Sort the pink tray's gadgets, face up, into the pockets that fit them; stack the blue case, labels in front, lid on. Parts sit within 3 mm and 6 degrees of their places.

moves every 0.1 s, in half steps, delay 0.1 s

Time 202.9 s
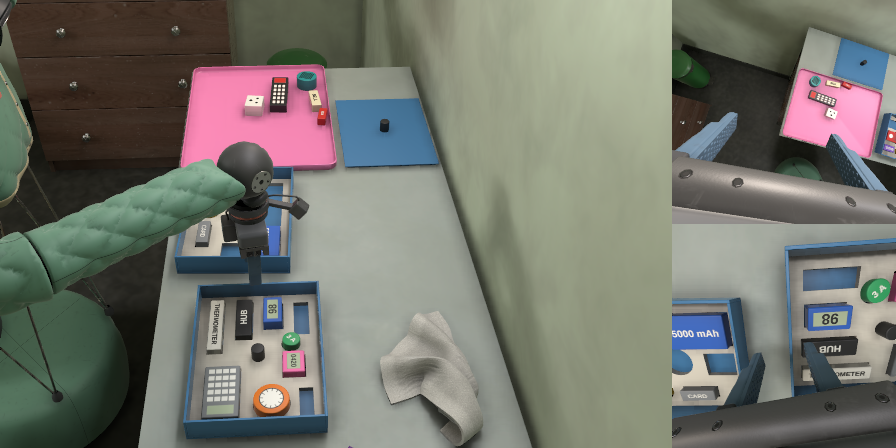C540 R463726486500600500527500404047e363668404 L414626701543590506514500401110e312639774

R515496629500468498500e597464560
R515496629500468498500e597468566
R513496630500466500500e597470572
R516496631502466500500e597470580
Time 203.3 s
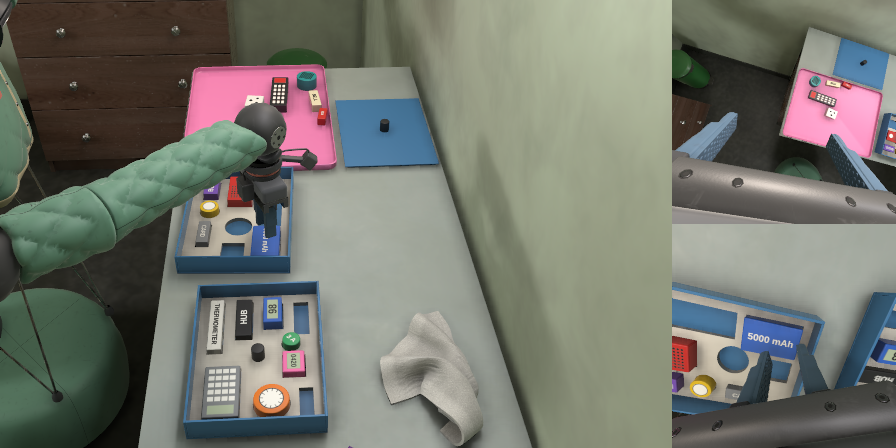C540 R467725514500600500550500413031e382661416 L414626701543590506514500401110e312639774

R515498629502468500500e594476584
R515498627500468500500e592482590
R515496629500468500500e590484598
R515496629502466498500e584486601
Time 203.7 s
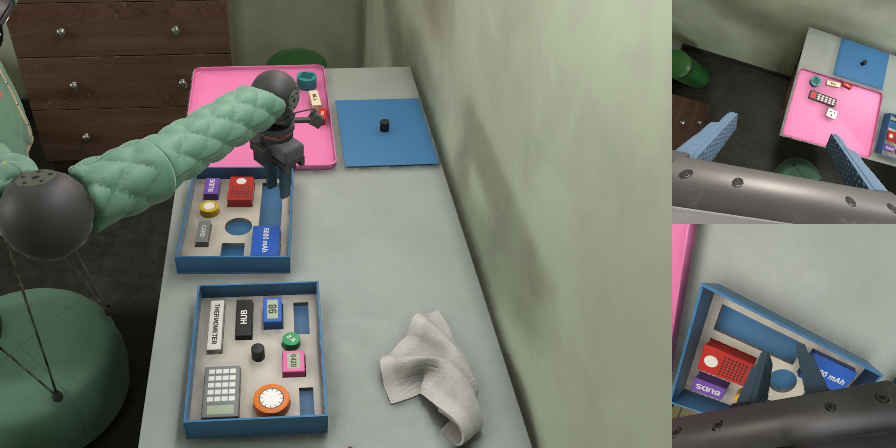C540 R471725543500600499570500428031e402655434 L414626701543590506514500401110e312639774

R515496627502466498500e578490603
R515498625502468500500e575494607
R515498625502468500500
R515496625500468500500
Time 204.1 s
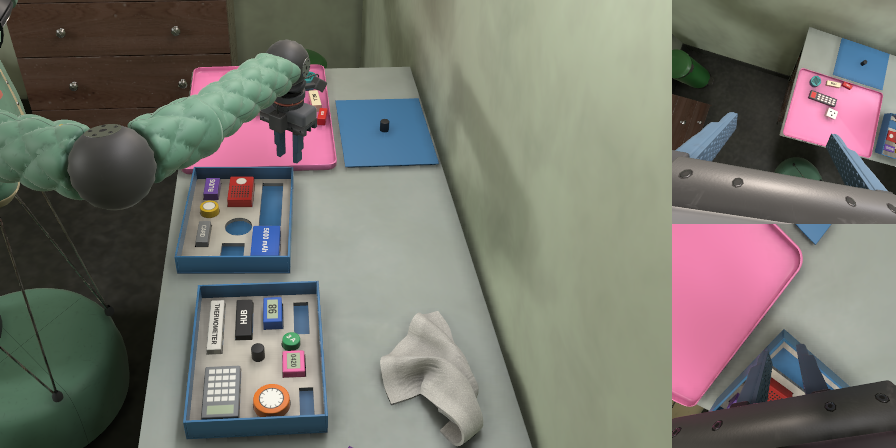C540 R475725572500600500586500448031e418651456 L414626702543590506514500401110e312639774

R515498625500468498500
R517496625502468498500e553504622
R517498625502468500500e547506624
R515496625502468498500e541512626
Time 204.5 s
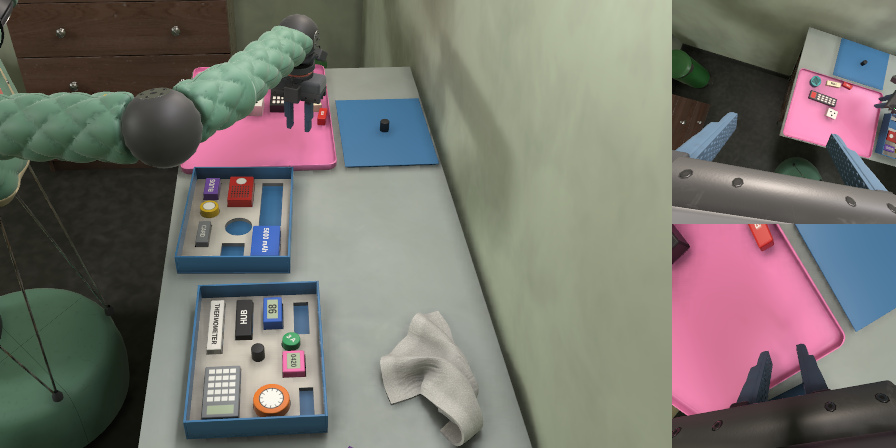C540 R479725600500600500596500471031e431651481 L414626702543590506514500401110e312639774

R515496627502468498500e538518631
R515496623500468500500e529520629
R515498617500468500500e523524627
R515502609502472498500e517526619
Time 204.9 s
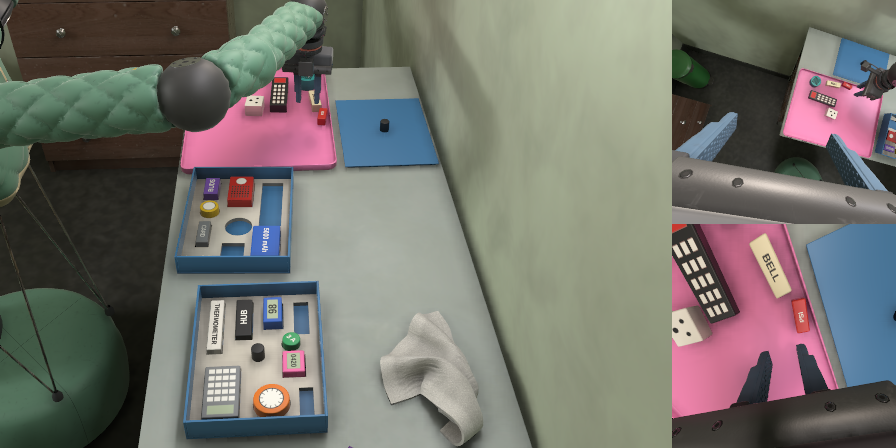C540 R482725629499600499600501496031e438652507 L414627702543590506514500401110e312639774

R512506590502476498500e510524604
R509512572502480498500
R506516544502486498500
R503516524500490498500
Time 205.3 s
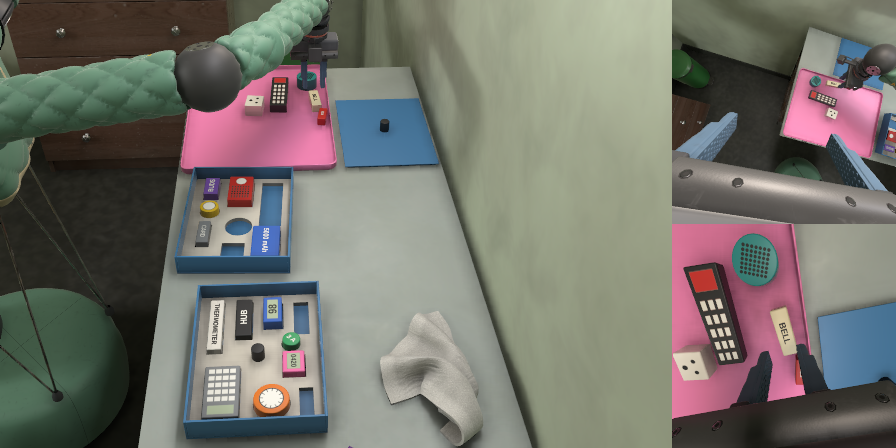C540 R485728648500600500599500513031e441656528 L414626702543590506514500401110e312639774

R500510508
hold
R500496496502500500500
hold
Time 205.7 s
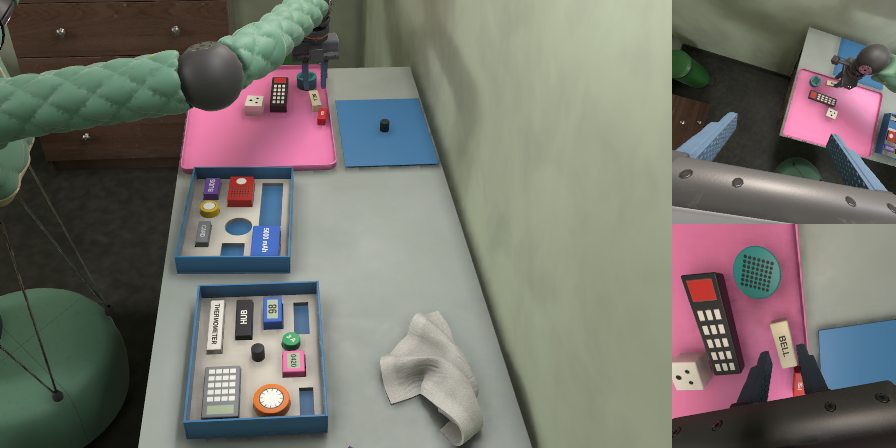C540 R485730650500600500599500516031e441658532 L414626702543590506514500401110e312639774

R498500498
R498510498
R498520496500502500500
R498528496
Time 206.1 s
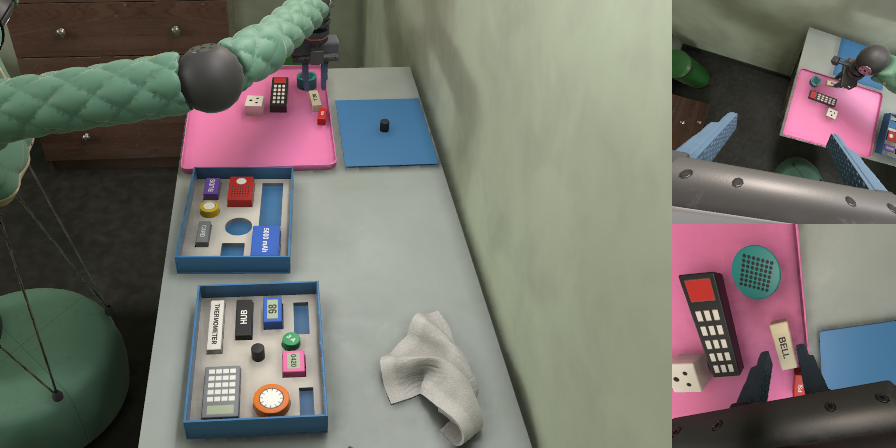C540 R485732650500600500599500516031e441659532 L413626702543590506514500401110e312639774

R498528496
R498520498
R498512498
hold
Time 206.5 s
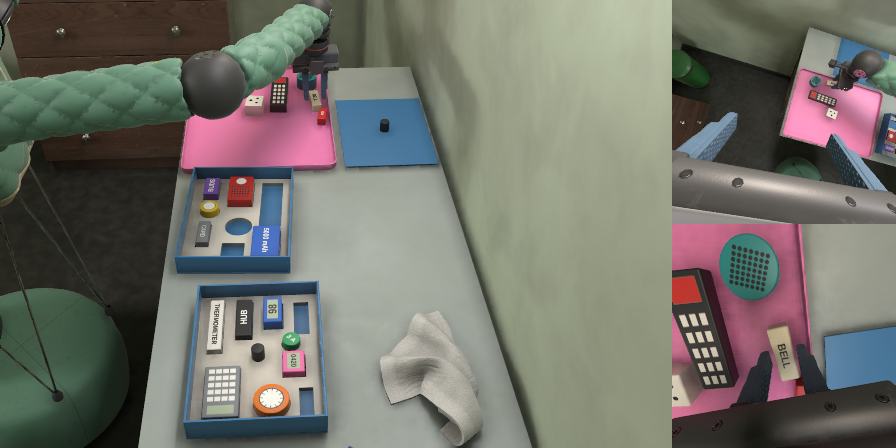C540 R485738650500600500599500515031e442662532 L414626702543590506514500401110e312639774

hold
R498496498500500500469
R498498498
hold
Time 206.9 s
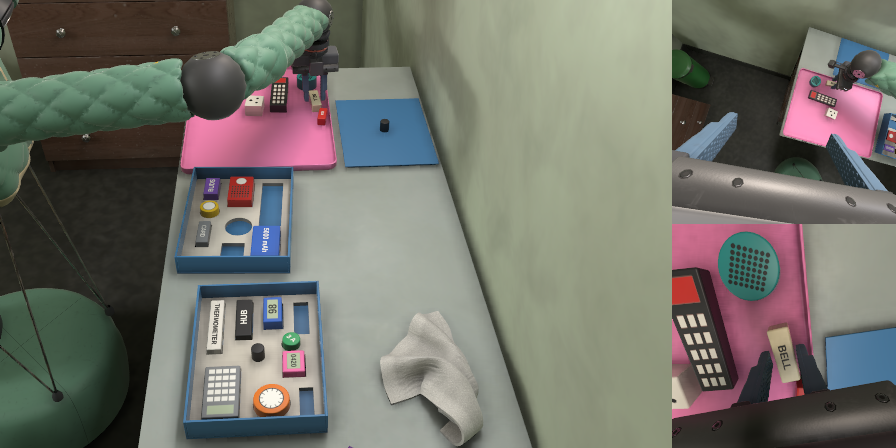C540 R485738650500600500599500515024e442662532 L413626702543590506514500401110e312639774

hold
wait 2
R498484498
R498470498
R498454496
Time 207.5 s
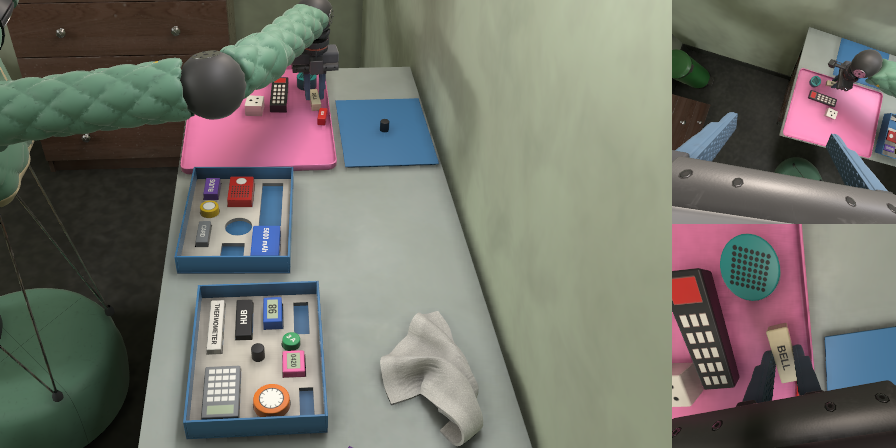C540 R485737650500600500599500515023e442662532 L414627702543590506514500401110e312639774

R498448492
R499444472
R498452448
R498466414500502500500
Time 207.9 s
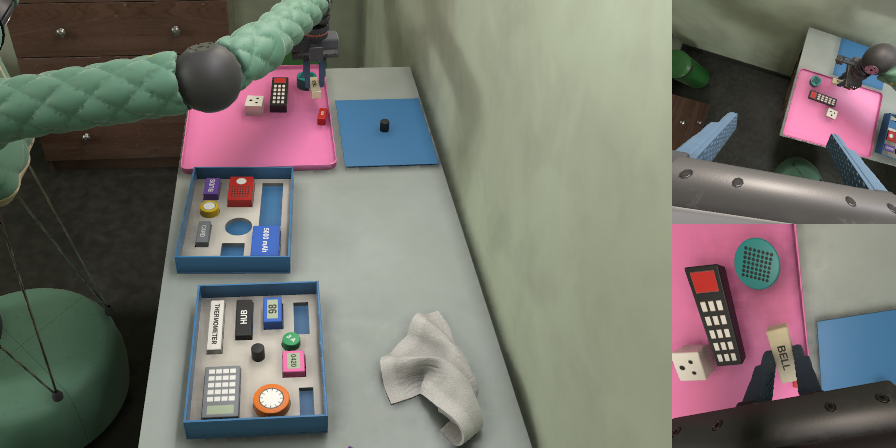C540 R485726646500600500599500515023e441657529 L413626702543590506514500401110e312639774

R497480392e494494416
R499490376e490496402
R497496374500502502500e486504399
R497496372e482506401
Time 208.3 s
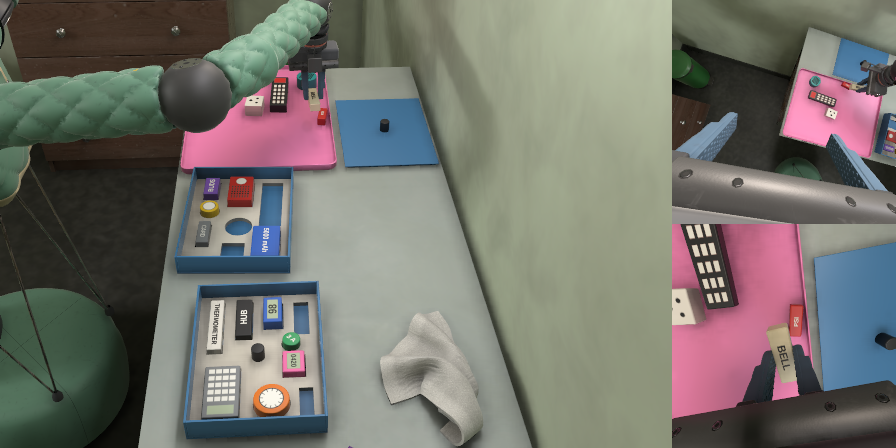C540 R485723622501600500599499514023e439653508 L414626701543590506514500401110e312639774

R497496372e476506401
R499498372500502500500e472508401
R499500372
R499498372
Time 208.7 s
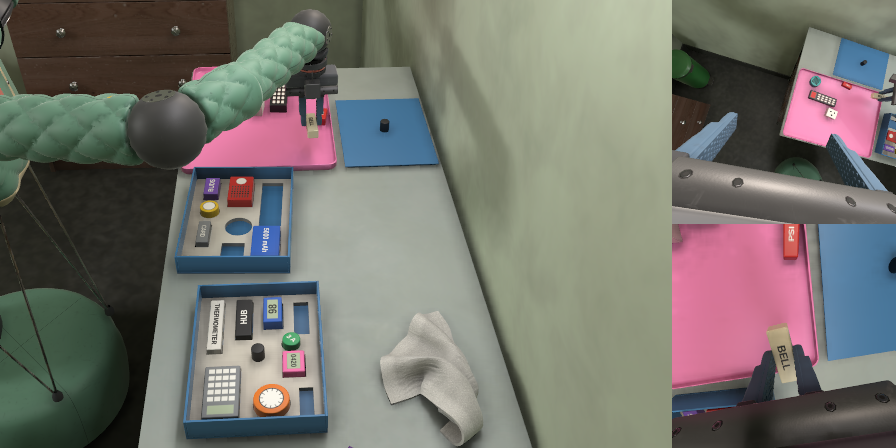C540 R485723594500600501599499513023e432653482 L413626702543590506514500401110e312639774

R497498370498502500500
R497496372e456510414
R499496372500502502500e453508418
R499496370e451514420
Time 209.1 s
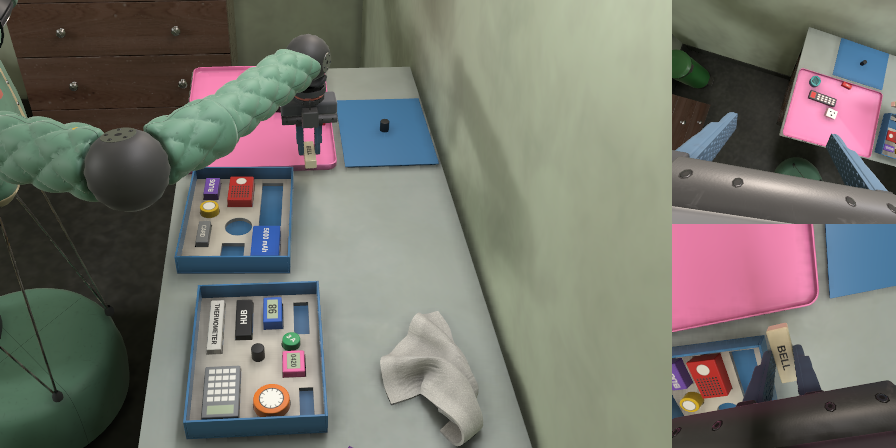C540 R485723566501600500599499512023e422655460 L414626701543590506514500401110e312639774

R497498370500502500500e447518420
R497498370e445518424
R497498372500502500500e445516432
R499498374
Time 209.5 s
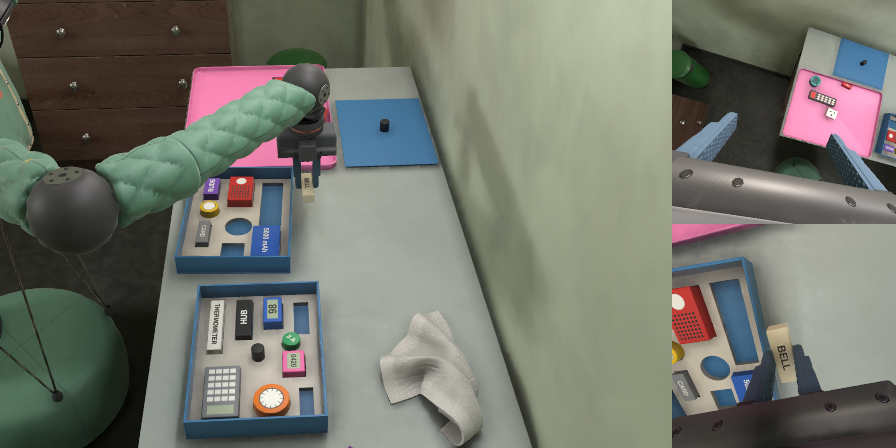C540 R484723538500600501599500511023e408658440 L413626701543590506514500401110e312639774

R499498372498502500500
R499498370498502500500
R499498372500502500500e444514450
R497498370500502500500
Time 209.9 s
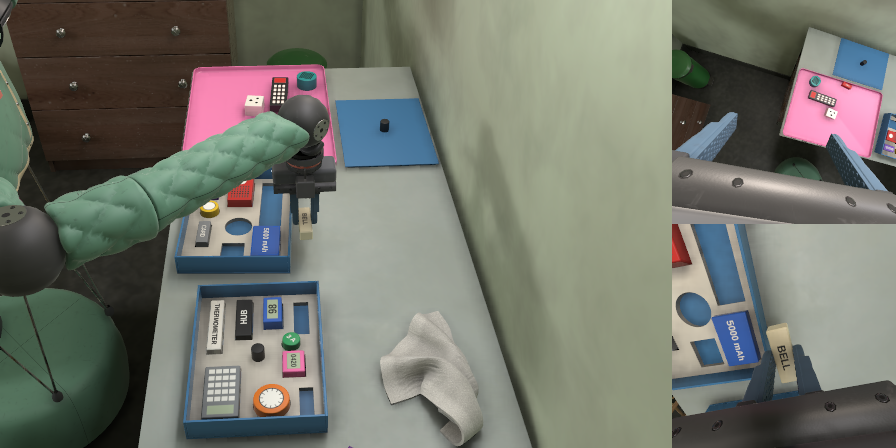C540 R484723510500600500600500509023e394662425 L414626701543590506514500401110e312639774

R497496372498502500500
R497498380498502500500
R497500390500502500500
R498502408e471508481
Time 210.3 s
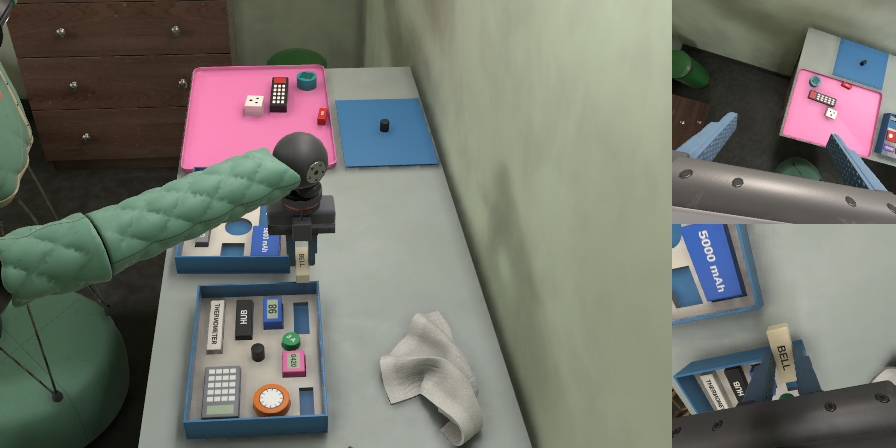C540 R484723483500600501600500508023e380666414 L413626701543590506514500401110e312639774

R499502428
R498504450
R499508468498502500500
R499502486
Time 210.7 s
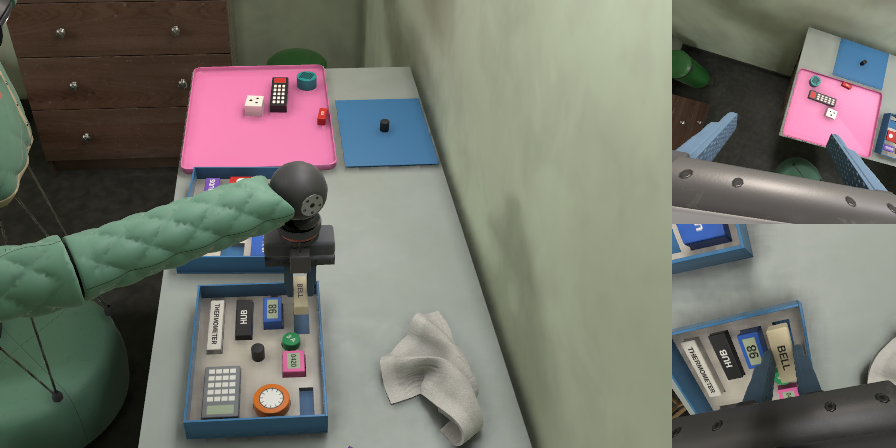C540 R484725468500600501600500507023e372668409 L414626701543590506514500401110e312639774

R498498496
hold
hold
R496506502
R498518502
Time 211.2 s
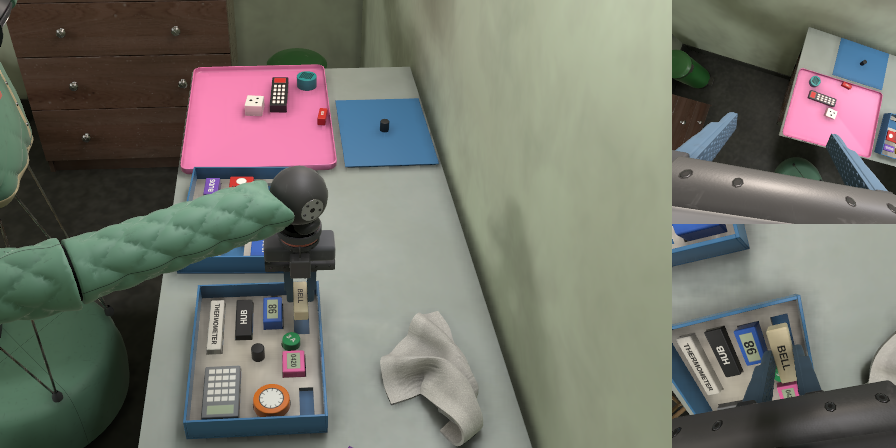C540 R484726467500600500600500507023e371669409 L414626701543590506514500401110e312639774

R498526502
R498528502
R498524500
R498516500
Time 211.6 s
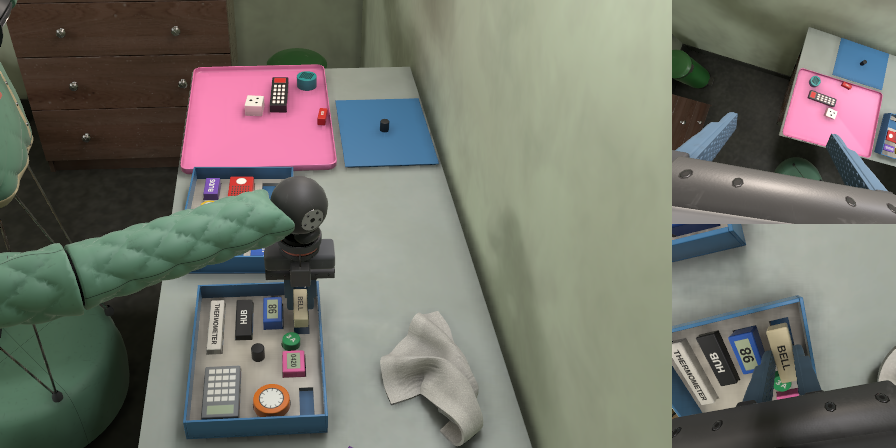C540 R484732467500600500600500507023e372670409 L414626701543590506514500401110e312639774

R496512502
R496510502
R498510500
R498510500
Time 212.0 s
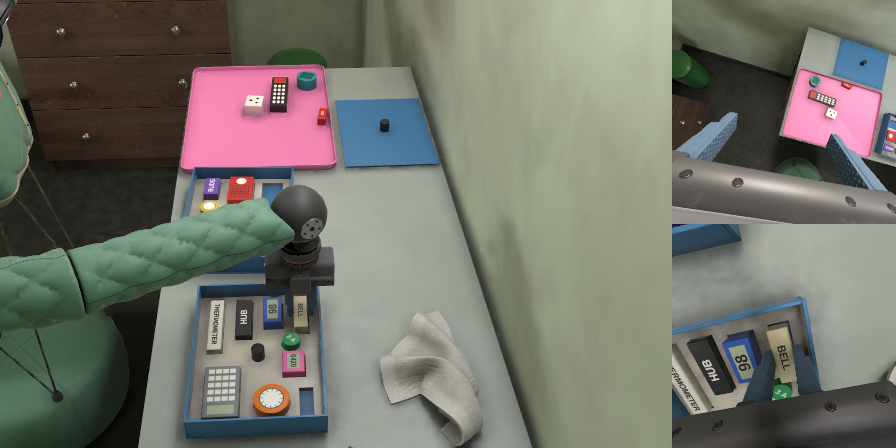C540 R484735467500600500600500507023e372672408 L414626701543590506514500401110e312639774

R498506502
hold
hold
R498500500500500500510
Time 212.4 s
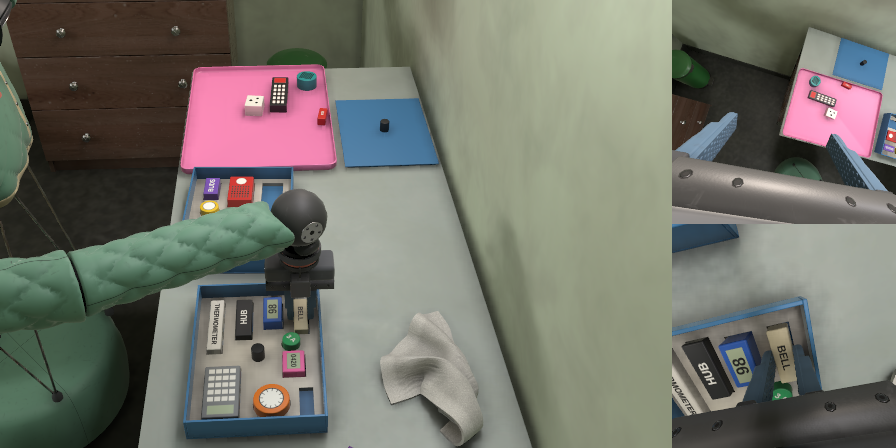C540 R484737467500600500600500507023e372672409 L413626701543590506514500401110e312639774

R498500500500500500506
hold
hold
hold
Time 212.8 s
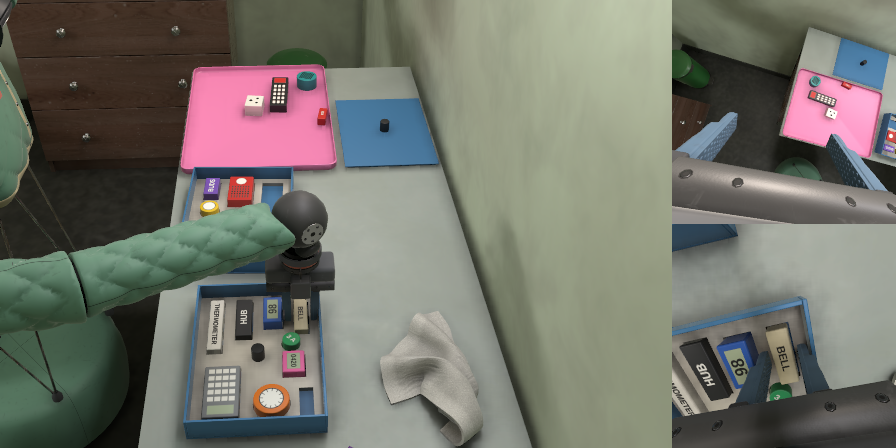C540 R484738467500600500600500507029e372672409 L414626701543590506514500401110e312639774

hold
R498496502
hold
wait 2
R498486500
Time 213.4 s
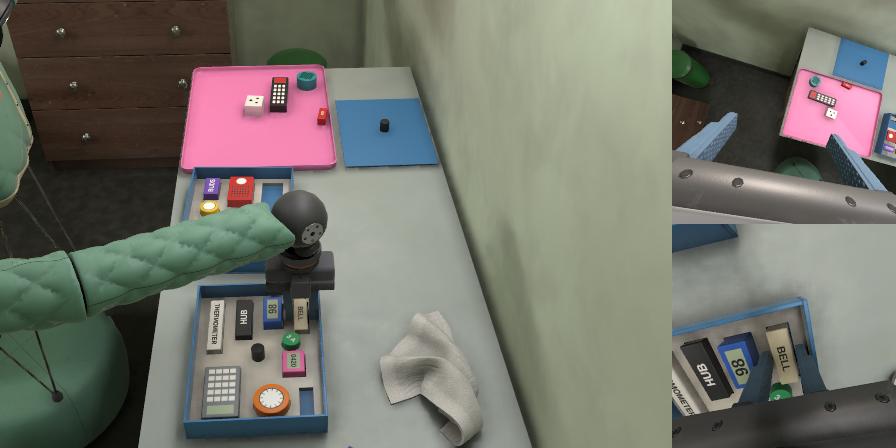C540 R484737467500600500600500507029e372672409 L414626701543590506514500401110e312639774

R498472500
R496460502e508486506
R496456506e510482508
R495460526
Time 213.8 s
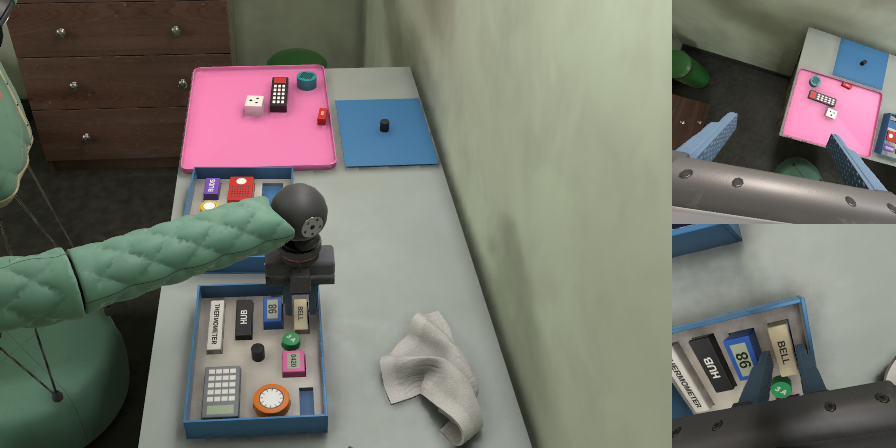C540 R484733467500600500600500507029e372671408 L414626701543590506514500401110e312639774

R492466552500500500527
R489476581
R488486603
R487492619500502500500e558482538
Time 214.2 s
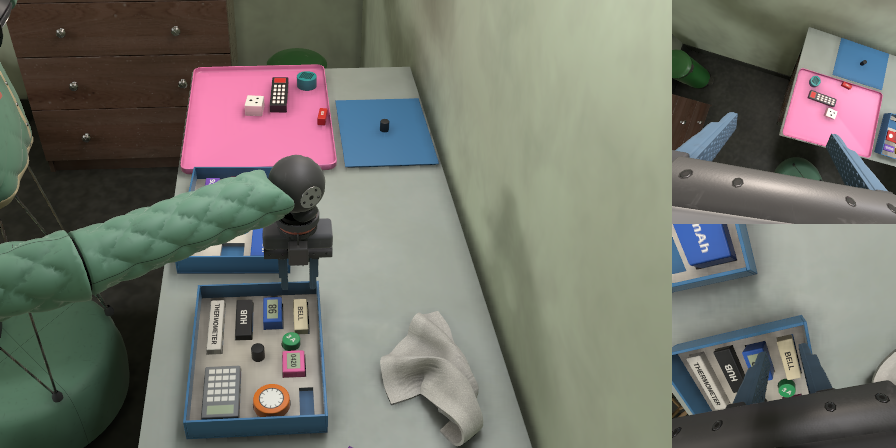C540 R483726477500600500600500507048e375668411 L414626701543590506514500401110e312639774

R483494623e562478543
R483494623e564480547
R483496623e566484551
R483498623e568484557
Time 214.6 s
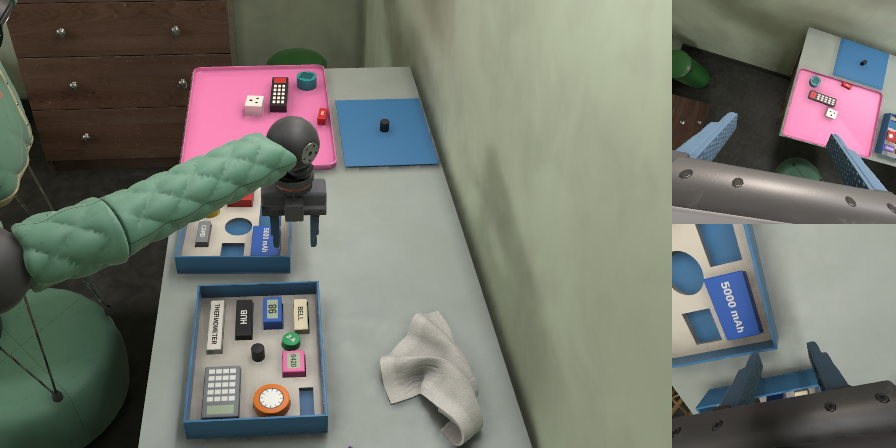C540 R480725504500600500600500506056e386664419 L414626701543590506514500401110e312639774

R485498623502502500500e571484563
R485496625e571486567
R485496621e569486571
R483496625e571486579
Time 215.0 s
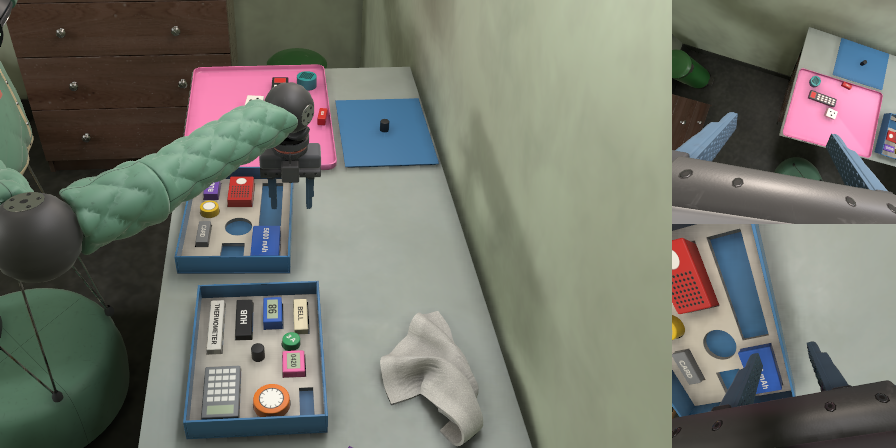C540 R477725531500600500600500505056e400660431 L414626701543590506514500401110e312639774

R483496623e570488583
R483496621500502500500e568490587
R483498623e566490593
R485498619e560490594
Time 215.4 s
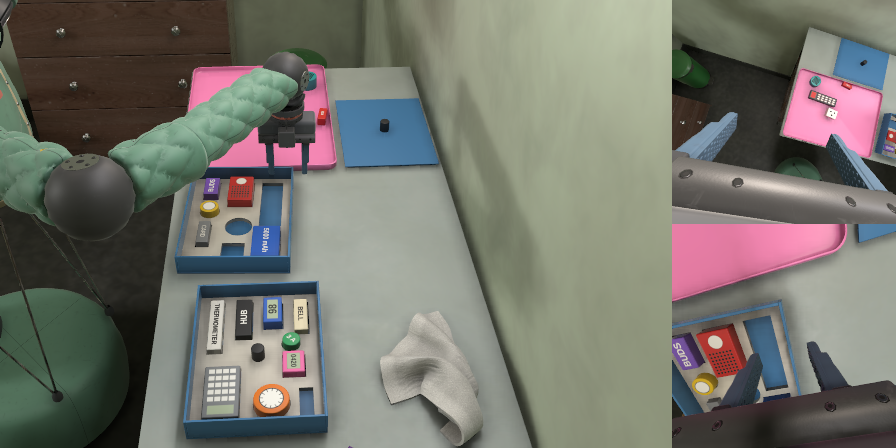C540 R474725559500600500600500504056e414656448 L414626702543590506514500401110e312639774

R485498621e558492600
R485496623
R485496621502502500500
R485496619
